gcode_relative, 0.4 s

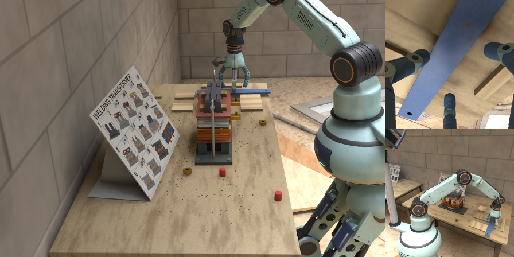R 267 -533 38, 1 2 -100, -16 -99 -2, 80, tips 0 -36 149, 47 27 147, -47 27 148. Base. Camera 632 1452 802, -8 -90 -43, -99 11 -4

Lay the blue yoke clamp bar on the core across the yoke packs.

G91 G1 X-1.1 Y-6.4 Z0.2 A-0.3 B0.1 C-0.5 S90.8
M100 (thumb) 0.0 -2.1 0.0
M100 (index) -7.8 -4.7 0.2
M100 (middle) 7.7 -4.7 -0.6
